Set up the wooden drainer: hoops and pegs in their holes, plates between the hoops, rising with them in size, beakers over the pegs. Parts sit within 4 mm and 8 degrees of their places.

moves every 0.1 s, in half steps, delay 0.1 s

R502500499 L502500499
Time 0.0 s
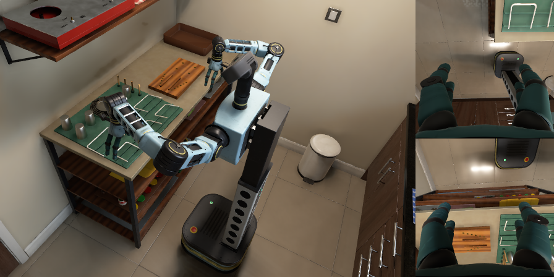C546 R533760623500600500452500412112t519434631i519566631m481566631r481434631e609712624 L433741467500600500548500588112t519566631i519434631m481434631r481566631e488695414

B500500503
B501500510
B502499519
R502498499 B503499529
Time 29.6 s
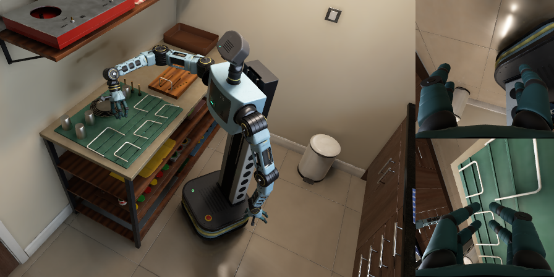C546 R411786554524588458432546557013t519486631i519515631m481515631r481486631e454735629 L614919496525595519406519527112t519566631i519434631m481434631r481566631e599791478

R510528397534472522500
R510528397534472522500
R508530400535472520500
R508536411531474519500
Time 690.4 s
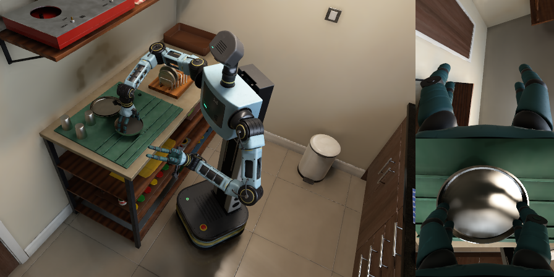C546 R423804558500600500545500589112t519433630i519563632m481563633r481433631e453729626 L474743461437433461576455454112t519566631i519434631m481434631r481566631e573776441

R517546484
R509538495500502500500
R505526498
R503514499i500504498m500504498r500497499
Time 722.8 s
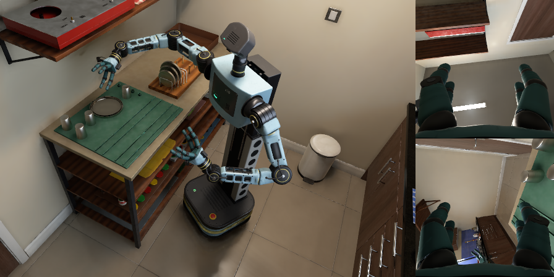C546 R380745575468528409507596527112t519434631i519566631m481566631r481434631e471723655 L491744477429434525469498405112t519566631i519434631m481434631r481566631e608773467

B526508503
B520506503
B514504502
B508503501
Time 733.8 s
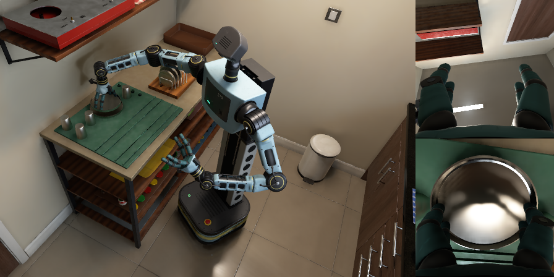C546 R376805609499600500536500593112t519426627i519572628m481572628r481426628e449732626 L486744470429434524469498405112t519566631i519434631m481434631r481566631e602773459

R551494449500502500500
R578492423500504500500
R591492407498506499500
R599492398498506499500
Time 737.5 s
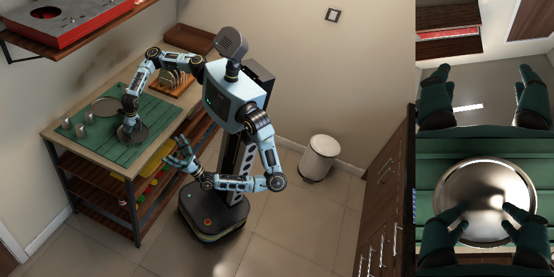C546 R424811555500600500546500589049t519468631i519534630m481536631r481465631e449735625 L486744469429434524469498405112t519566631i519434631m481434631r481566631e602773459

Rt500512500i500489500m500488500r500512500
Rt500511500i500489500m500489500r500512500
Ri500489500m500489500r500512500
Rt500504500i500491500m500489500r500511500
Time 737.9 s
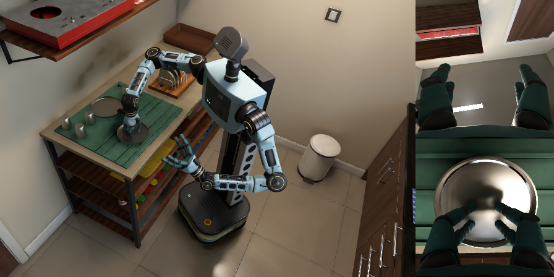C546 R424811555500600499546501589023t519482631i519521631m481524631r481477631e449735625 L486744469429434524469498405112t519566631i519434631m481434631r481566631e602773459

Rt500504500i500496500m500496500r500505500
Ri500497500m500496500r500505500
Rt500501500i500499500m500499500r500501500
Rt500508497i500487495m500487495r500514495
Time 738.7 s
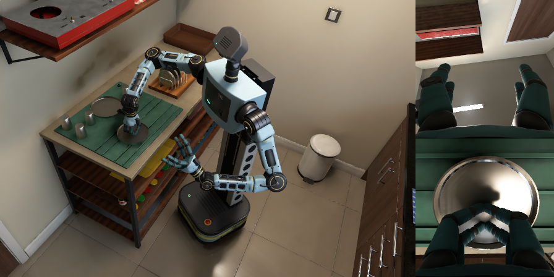C546 R424812556500600500546500589000t519493627i519504627m481506627r481495627e449735625 L486744469429434524469498405112t519566631i519434631m481434631r481566631e602773459

R502486501i500509504
R499476497501500498500t500494502m500505502r500494502
R495466488504500498500t500497501r500497501
R485462470509500496500t500499500
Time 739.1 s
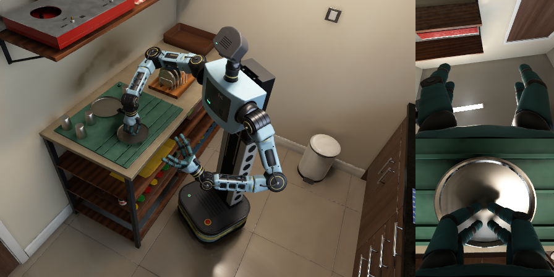C546 R424809555501600500546499589011t519486631i519513631m481513631r481487631e448734625 L486744470429434524469498405112t519566631i519434631m481434631r481566631e602773459

R472464442516500493500
R461470419519500491500t500501500
R455476406522500490500
R462482418521500492500
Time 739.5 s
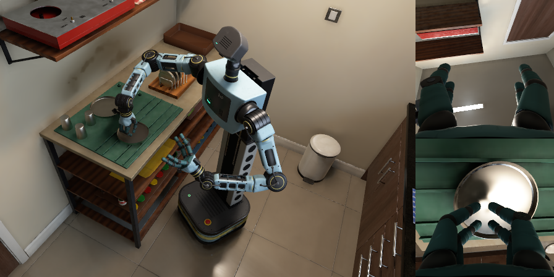C546 R419804546505600508546490588011t519486631i519513631m481514631r481486631e443735609 L486744470429434524470498405112t519566631i519434631m481434631r481566631e602773459

R476490442515500495500
R489498468508500498500
hold
hold
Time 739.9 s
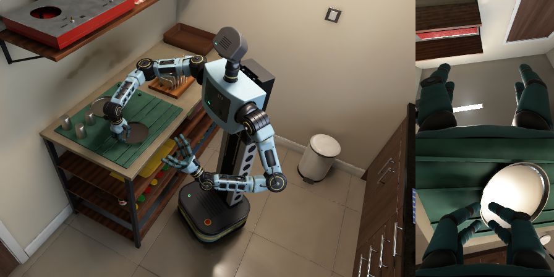C546 R414803537509598517545481587011t519487631i519513631m481514631r481486631e441736596 L486744469429434524469498405112t519566631i519434631m481434631r481566631e602773459

hold
hold
hold
hold
hold
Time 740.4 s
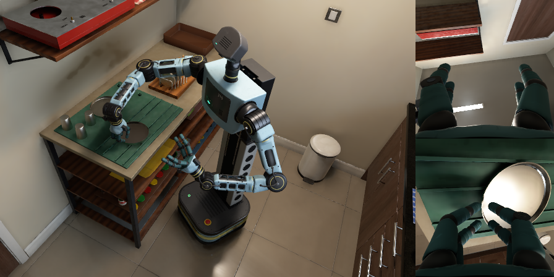C546 R414803537509598517545481587011t519487631i519513631m481514631r481486631e441736596 L486744469429434524469498405112t519566631i519434631m481434631r481566631e602773459

R501500503
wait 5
R502516504
R503534506500502500500
R504542505
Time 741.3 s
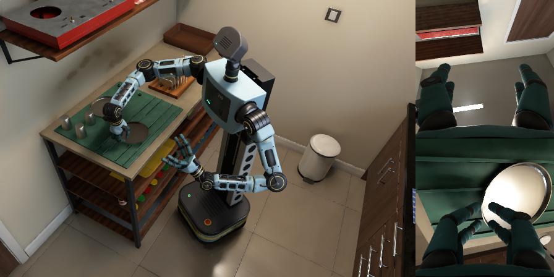C546 R414806537509598517546481587011t519487631i519513631m481514631r481486631e442737596 L486744469429434524469498405112t519566631i519434631m481434631r481566631e602773459

R502540504
R503532502
R502522501
R502514501
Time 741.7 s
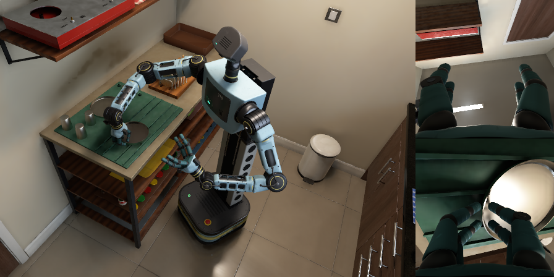C546 R414811537509598517546481587011t519487631i519513631m481514631r481486631e442739595 L486744469429434524469498405112t519566631i519434631m481434631r481566631e602773459

R502506501
hold
hold
Rt500505500i500495500m500496500r500505500
hold
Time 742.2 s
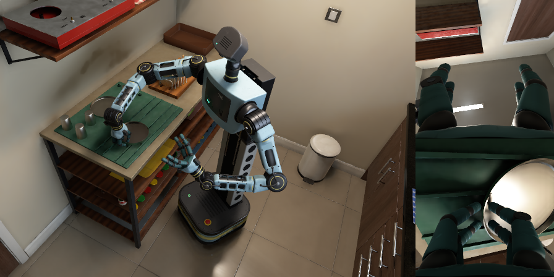C546 R414812537509598517546481587010t519488631i519513631m481513631r481487631e442739595 L486744469429434524469498405112t519566631i519434631m481434631r481566631e602773459

Rt500505500m500495500r500505500
Rt500505500i500494500m500495500r500505500
Rt500500499i500493499m500495500r500501500
Rt500499499i500493499m500495500
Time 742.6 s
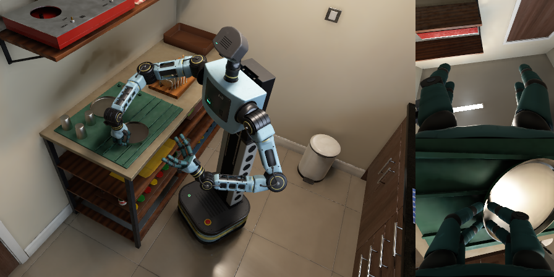C546 R414812537509598517546481587004t519492632i519512632m481508631r481491632e442739595 L486744469429434524469498405112t519566631i519434631m481434631r481566631e602773459

Rt500503499i500496498m500499499r500504498
Rt500509497i500490495m500491495r500512495
Rt500514495i500483491m500483491r500520490
Rt500515493i500478488m500478488r500523488
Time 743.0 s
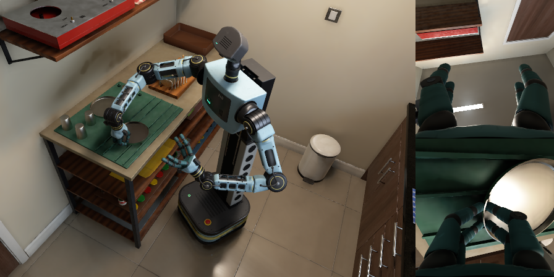C546 R414812537509598517546481587000t519494631i519507630m481507630r481493631e442739595 L486744469429434524469498405112t519566631i519434631m481434631r481566631e602773459

Rr500522488
Ri500479489m500479489
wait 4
R502500504497500501500
R504494505494500503500
R504486505488500505500
R504478505483500509500
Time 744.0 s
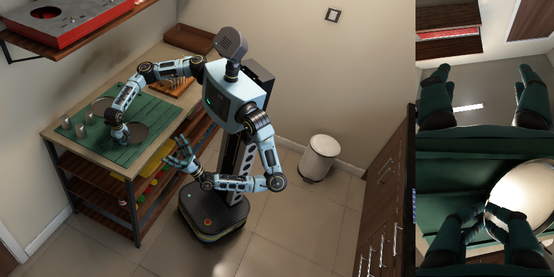C546 R415811537508599514546484587000t519494631i519507631m481507630r481493631e442739597 L486744469429434524469498405112t519566631i519434631m481434631r481566631e602773459

R502466504480500511500
R502458504474500513500
R502450504468500516500
R504444505464500518500
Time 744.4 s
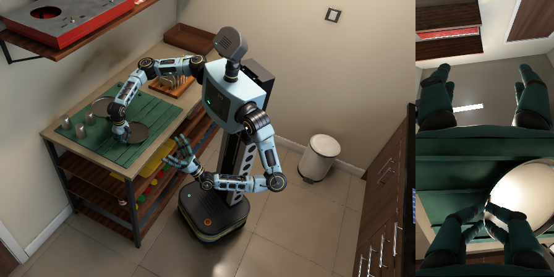C546 R415805537500600501547499588000t519494631i519507631m481507630r481493631e443737607 L486744469429434524469498405112t519566631i519434631m481434631r481566631e602773459

R504440505460500521500
R504438505457500521500
R504438505456500520500
R504440505455500522500
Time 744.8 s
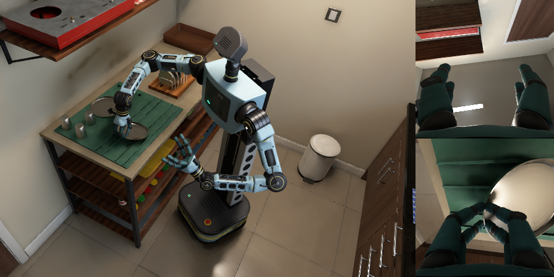C546 R415795538488597477545526586000t519494631i519507631m481507630r481493631e447733622 L486744470429434524469498405112t519566631i519434631m481434631r481566631e602773459

R504442505455500522500
R504446505455500522500t499514492i500480489m500480489
R504450505455500522500
R504454505456498523500
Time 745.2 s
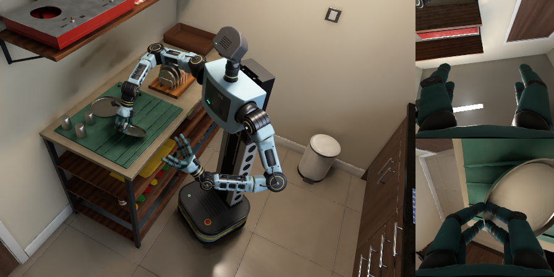C546 R415787538477587457541549577000t519494630i519507631m481507630r481493631e454730635 L486744470429434524469498405112t519566631i519434631m481434631r481566631e602773459

R502460504456500523500
R502462504457500521500
R503462502457500521500
R505460503457500521500
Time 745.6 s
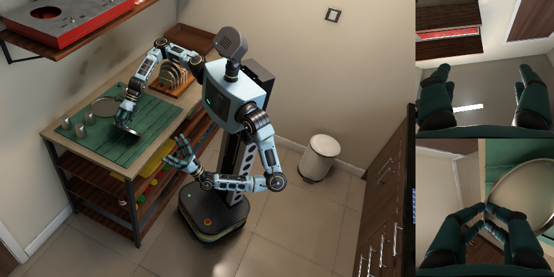C546 R414780538466570437533571562000t519494630i519507631m481507630r481493631e461727643 L486744470429434524469498405112t519566631i519434631m481434631r481566631e602773459

R505454503457500521500
R505446503461498519500
R506422501471498513500
R506400501483498509500
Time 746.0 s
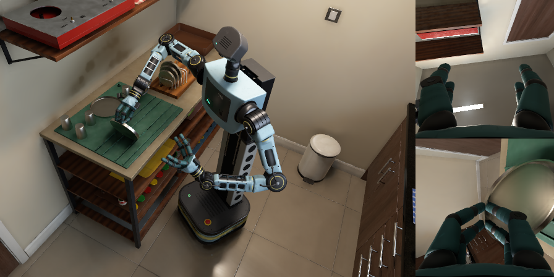C546 R414770538459548422522588542000t519495630i519508631m481507631r481493631e466723648 L486744470429434524469498405112t519566631i519434631m481434631r481566631e602773459

R504398500
R504412500
R503444499
R503470499
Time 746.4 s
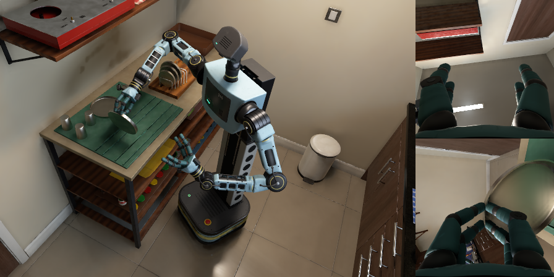C546 R415756538458545421521589540000t519495630i519508631m481507631r481493631e469720650 L486744470429434524469498405112t519566631i519434631m481434631r481566631e602773459

hold
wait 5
R504498500
hold
hold
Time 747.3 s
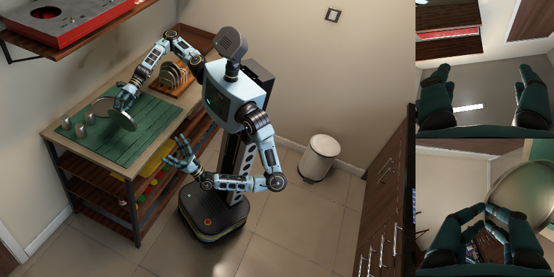C546 R415754538458545421520590540000t519495630i519508631m481507631r481493631e469720650 L486744470429434524469498405112t519566631i519434631m481434631r481566631e602773459

R503498499
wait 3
B496499500
B490498500
B483496500
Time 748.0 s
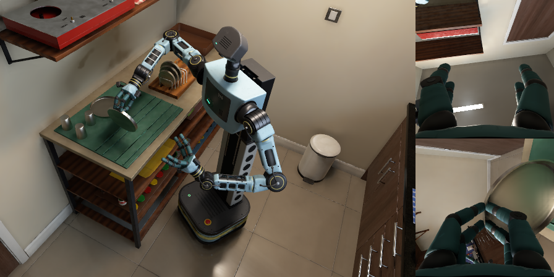C546 R415755538458545421521589540000t519495630i519508631m481507631r481493631e471720652 L486744470429434524469498405112t519566631i519434631m481434631r481566631e603773461

B476494499
B469492499
B463491499
B457489499
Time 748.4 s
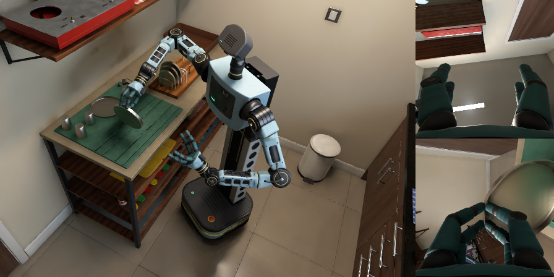C546 R425754549458545421520590540000t519495630i519508631m481507631r481493631e480720662 L496744481429434524469498405112t519566631i519434631m481434631r481566631e612773470

B451488499
B447487499
B443486498
B439485498
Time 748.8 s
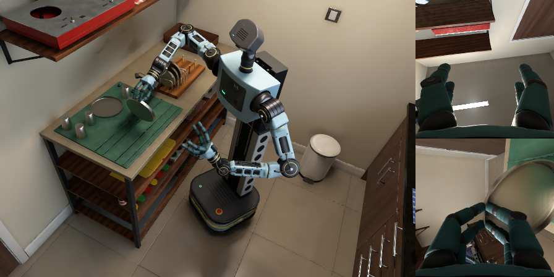C546 R441754567458545421521590540000t519495630i519508631m481507631r481493631e496720680 L512744498429434525469498405112t519566631i519434631m481434631r481566631e627773487

B435484498
B433483499
B432483499
B431483498
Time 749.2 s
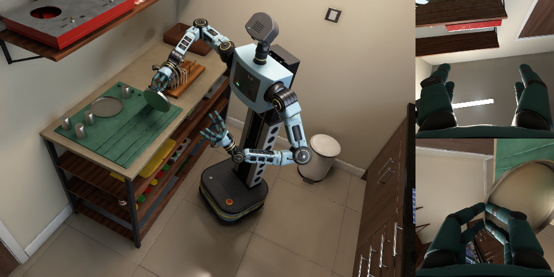C546 R459754587457545421521590539000t519495630i519508631m481507631r481493631e517720702 L529744518429434525468498405112t519566631i519434631m481434631r481566631e647773509

B431483498
B431483498
B433484498
B435484498
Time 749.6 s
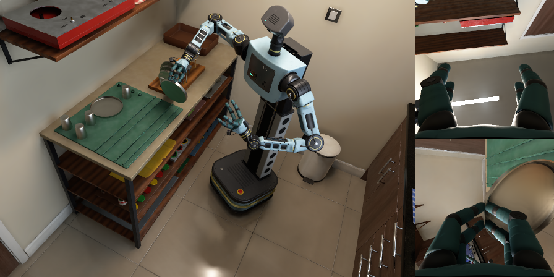C546 R483754613457545421521590539000t519495630i519508631m481507631r481493631e539720725 L553744544429434526468498405112t519566631i519434631m481434631r481566631e668773532

B438485499
B441485499
B445486498
B449488498
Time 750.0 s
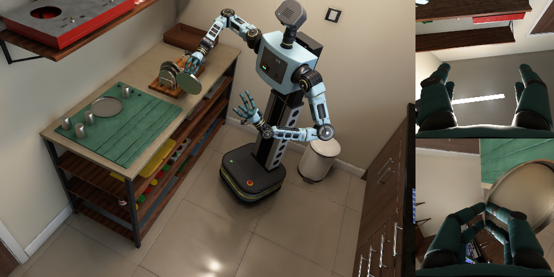C546 R499754631457545422521590539000t519495630i519508631m481507631r481493631e558720745 L569744562429434526467498405112t519566631i519434631m481434631r481566631e686773551

B455489499
B461490500
B467492499
B473494499
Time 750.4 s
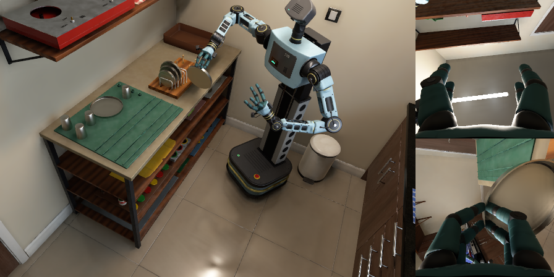C546 R513754646456544422521590539000t519495630i519508631m481507631r481493631e571720758 L583743576430434526467498406112t519566631i519434631m481434631r481566631e699773564

B480495500
B488497500
B495498500
hold
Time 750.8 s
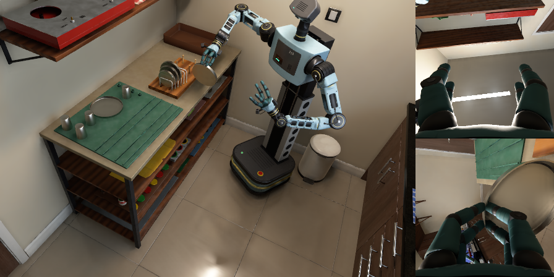C546 R519754652456544422521590539000t519495630i519508631m481507631r481493631e575720763 L588743582430434526467498406112t519566631i519434631m481434631r481566631e703773568

hold
hold
hold
hold
